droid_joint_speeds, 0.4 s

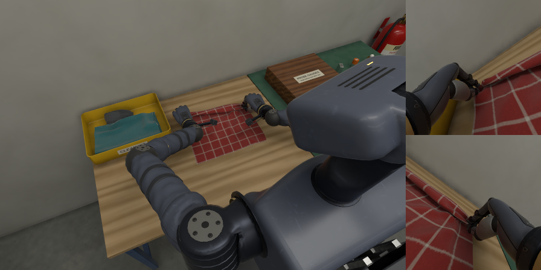R joints 44 46 -77 91 -25 -44 100, 643 -241 22, 54 0 -84, 84 -1 54, 0, tips 15 33 124, 23 45 124, 5 44 124, -10 43 56, -22 42 51. L joints 68 16 -111 69 -9 -54 115, 707 66 22, 55 0 -84, -84 1 -55, 0, tips 16 -38 125, 24 -50 126, 5 -46 125, -10 -43 56, -22 -42 51. Torso joints 740. Base. Camera -8 267 875, 54 -23 -81, -41 -91 -1

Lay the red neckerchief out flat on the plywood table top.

[0.44, -0.02, -0.27, -0.09, 1.11, 0.04, -0.63, 1.00, 0.000, 0.000, 0.000, 0.000, 0.000, 0.000, 0.000, 0.000, 0.000, 0.000, 0.000, 0.000, 0.000, 0.000, 0.000, 0.09, 0.00, 0.03, 0.00, 0.31, 0.11, -0.21, 1.00, 0.000, 0.000, 0.000, 0.000, 0.000, 0.000, 0.000, 0.000, 0.000, 0.000, 0.000, 0.000, 0.000, 0.000, 0.000, 0.000, 0.000, 0.000, 0.000]
